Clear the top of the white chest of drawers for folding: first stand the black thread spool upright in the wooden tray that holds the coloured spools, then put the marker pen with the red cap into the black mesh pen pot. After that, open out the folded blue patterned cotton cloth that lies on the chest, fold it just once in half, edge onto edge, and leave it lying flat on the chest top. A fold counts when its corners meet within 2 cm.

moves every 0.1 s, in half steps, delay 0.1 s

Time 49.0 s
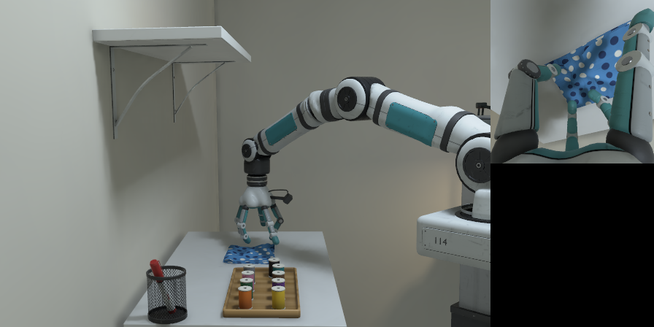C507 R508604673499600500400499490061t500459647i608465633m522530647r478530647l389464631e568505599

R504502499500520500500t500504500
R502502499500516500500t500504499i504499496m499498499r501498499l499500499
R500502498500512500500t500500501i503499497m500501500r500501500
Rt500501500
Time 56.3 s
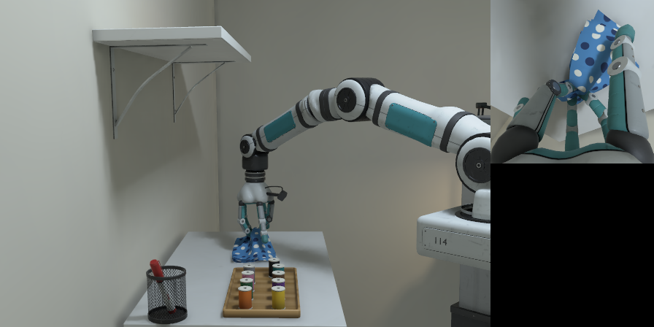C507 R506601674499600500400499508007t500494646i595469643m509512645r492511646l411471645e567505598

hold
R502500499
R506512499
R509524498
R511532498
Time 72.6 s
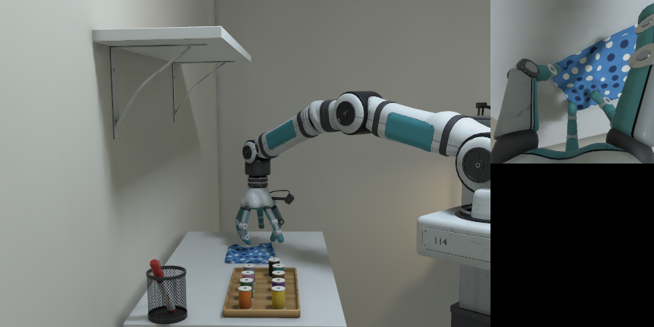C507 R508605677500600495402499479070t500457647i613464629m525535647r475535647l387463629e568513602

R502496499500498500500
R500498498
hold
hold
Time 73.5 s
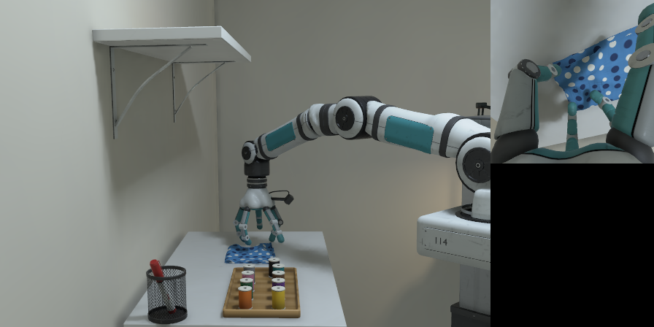C507 R507607678500600495403499477066t500459647i613464629m524533647r476533646l387463629e567517603

R501512496t500502500m499498500r501498500l500500499
R503510497t500504499i497501503m498497499r502497499l503501503
R500506498t500499500i501500500m500500501r501500500l499500499
R500504498m500501500l499500499
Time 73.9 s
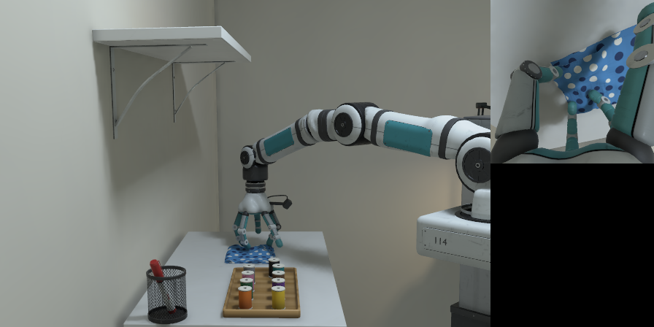C507 R507610678500600495403499477060t500463646i612463629m523531646r477531646l389464630e567519603

Rr499501501l497499498
hold
hold
R500498498t500501500m499499500r501499500
R498500500t500502500i499500501m499498500r502498500l501500501
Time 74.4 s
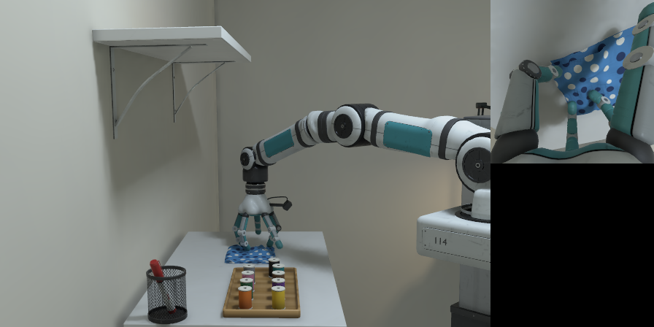C507 R507611678500600495403499477062t500461646i613463629m523532646r477531647l387463629e567520603

Rt500505499i496501503m498496499r503496499l505502504
R497500497i494502505m498496499l506502505
R497498497t500504499i494502505m498496499r502496499l506502505
R496498499t500503499i494502505r502497499l506502505
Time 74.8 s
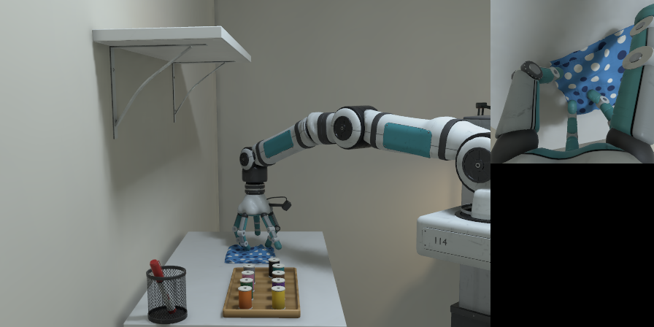C507 R506611678500600495403498477056t500464646i611464631m521529646r479529646l390464631e566522603

R498498500i494502505m498498500l506502505
R498500500t500502500i494502505l506502505
R498498500i494502504r501499500l506502504
R499498498t500502500m499499500r501499500
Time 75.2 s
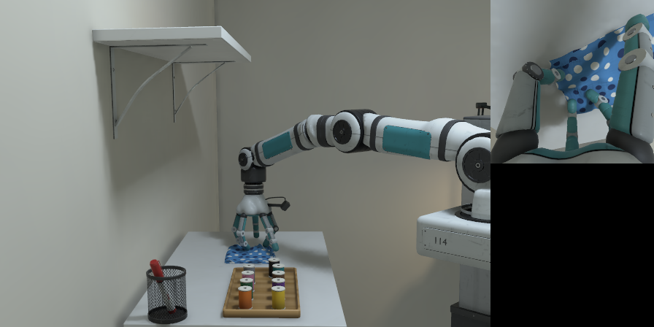C507 R505611679500600495403499477049t500468645i603466637m519526645r481526645l397467637e566524603

R499498498
Rt500502500i497501502m499498500r501498500l503501502
Ri497501502l503501502
Rr501499500
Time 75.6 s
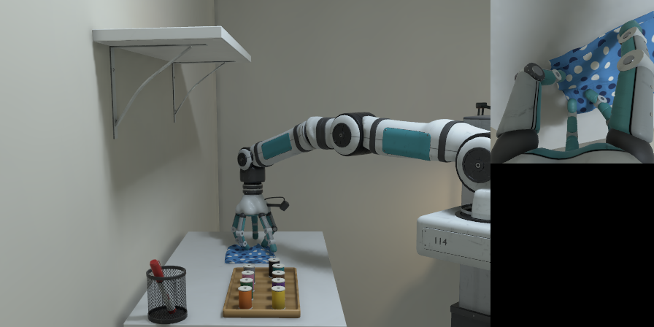C507 R505611679500600495403499477046t500469645i599468640m518525645r482525645l402468640e566525603

Rt500502500i498501501m499498500r502498500
R500498498m498498500
R499498498t500502500i498501501l501500501
R496498499t500502500m498498500r501498500
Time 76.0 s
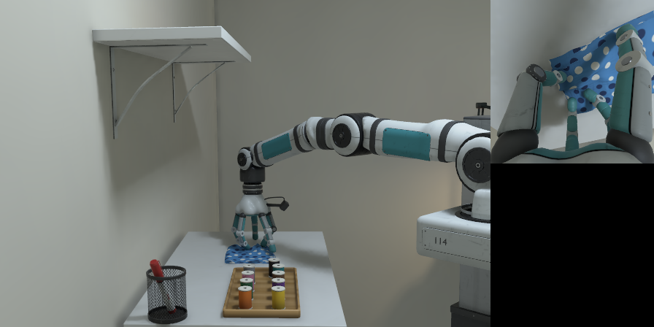C507 R505611679500600495403499477041t500472645i595469642m517523645r484523645l404469642e566526603

Rt500502500r501498500
R497498497t500502499m499498499l499500499
R496498499t500502499m499498499r502498499
R496498499t500502499i499500500
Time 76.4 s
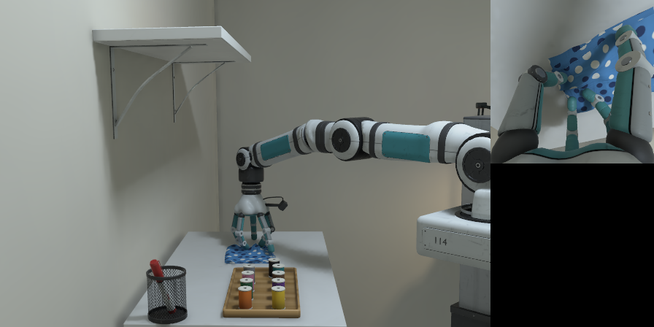C507 R503611679500600495403499477036t500474645i594469643m515521645r485521645l405469642e565528603

Rl501500500
Rt500501500l502501501
R501498496l503501501
hold
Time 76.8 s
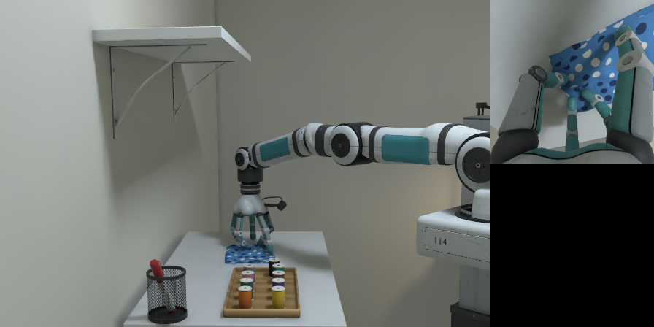C507 R503611680500600495403499477033t500475644i593469643m515520645r486520644l405469642e565531603

hold
hold
Rt500501500i500500501m499499500
R500498498i499501501r501499500l501500501
Ri498501501
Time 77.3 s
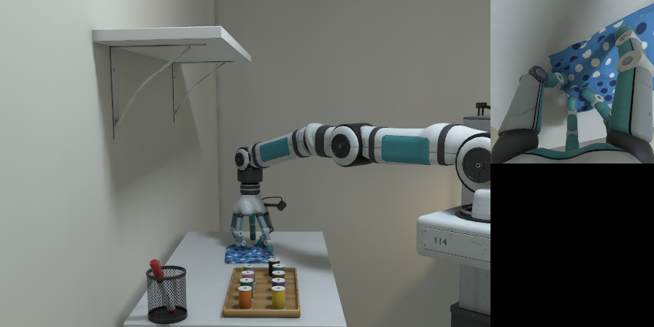C507 R503611680500600495403499477033t500476644i594469643m515520645r486520644l407470643e565532603

Rt500501500m499499500
R501498496r501499500
Rt500501500
Rt500501500m499499500l501500500
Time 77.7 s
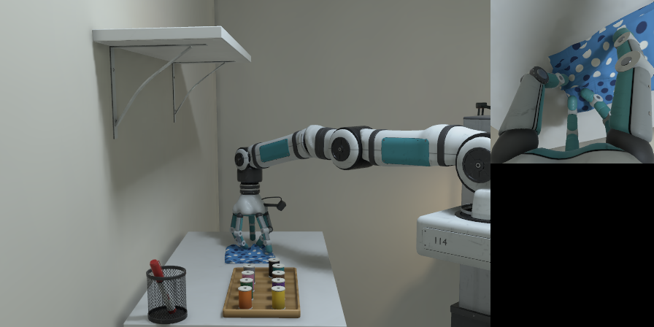C507 R503611680500600495403499477030t500477644i591470644m514519645r487519644l408470644e565534603

R501498496r500499500
Rt500501500
R501498496t500501500r501499500
Rm499499500
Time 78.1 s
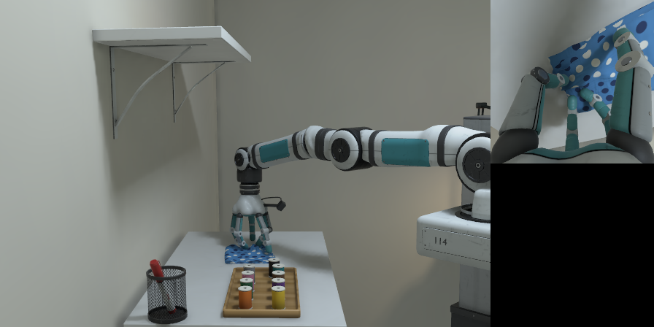C507 R502611680500600495403499477028t500478644i591470644m513518645r487518644l409470644e565534603

Rt500501500r501499500
Rt500501500
hold
Rt500501500m500499500r500499500
Rt500501500
R503498495m499499500r501499500
Rt500501500r501499500
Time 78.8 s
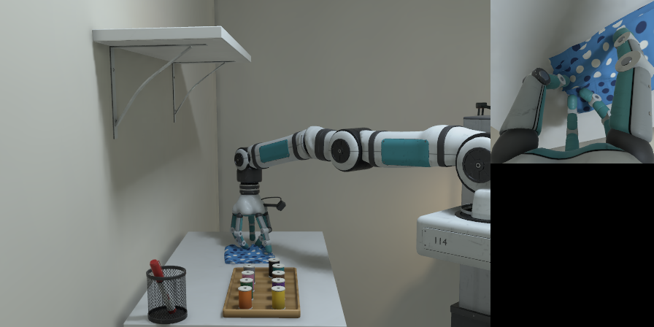C507 R502611680500600495403499477025t500479644i591470644m512517645r488516644l409470644e565535603

Rt500501500m499499500
Rr501499500
Rt500501500
Rt500502500i499500501m499498500r501498500
R501498496502500499500t500502499m499498499l501501501
R501500496505500495500t500502499i498501501l502501501
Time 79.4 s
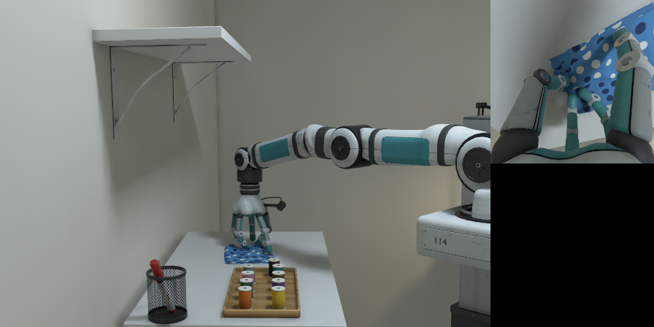C507 R503611680500600495403499477022t500481644i591470644m511516645r489515644l409470644e565533603

Rt500502499m499498499r501498499
hold
hold
hold
hold
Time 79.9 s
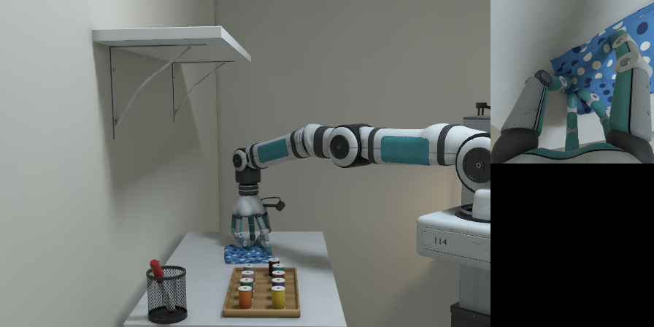C507 R503611680502600497403501477016t500484643i589471645m510513644r490513644l411471645e564532603

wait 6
Rt500502500m499499500r501499500
Rt500503499r502498499
Rm498498499
Rt500502499r502498499
hold
Rt500501500m499499500
hold
Rt500501500m499499500
hold
Rt500501500m499499500r501499500
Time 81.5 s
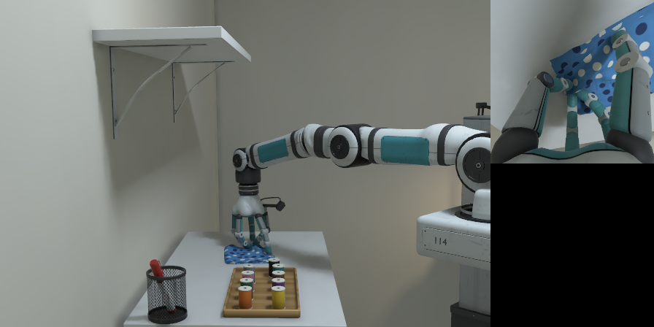C507 R502611680502600497403501477009t500488642i589471645m508511643r493510643l411471645e564532603

hold
Rt500501500
Rt500501500m499499499r501499500
Rm499498499
Rt500501500r501499500
Rt500504498m497496498r503497498
Rt500505498r503496498
hold
Rm497497499
Rt500503498r503497498
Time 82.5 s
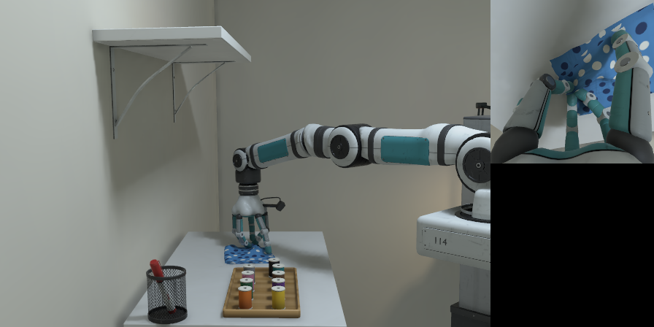C507 R503611680502600497403501477002t500491642i589471645m506507643r494507643l411471645e564532603

Rt500504498m497497498
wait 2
R501488494m497497498r503496498
R499476494
R498470491
R498472489
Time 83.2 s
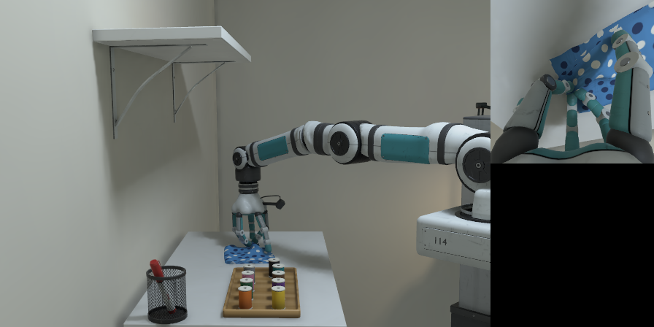C507 R502609679502600497403501477002t500491642i589471645m506507643r494507643l411471645e564530603

R496466489t500505498
R497462487
R497464485
R497470487t500505497m497496497r504495497
